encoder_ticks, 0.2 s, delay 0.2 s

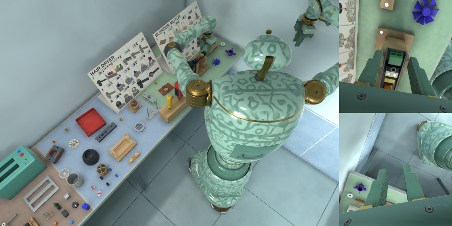R joints 133 59 -94 113 -113 135 -82, 399 -278 1162, 0 0 -100, -100 1 0, 25. L joints 93 26 -85 75 120 -112 45, 577 154 937, -1 0 -100, -65 -76 0, 41. Torso joints 295. Base. Camera -517 327 2029, 50 4 -86, 1 -100 -4
3567,2721,978,3336,763,3579,1113,25,3101,2342,1086,2904,3417,778,2558,41,295,0,0,2048

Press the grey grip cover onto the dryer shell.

3567,2720,978,3336,763,3579,1114,25,3172,2424,1078,3009,3513,719,2616,41,295,0,0,2048
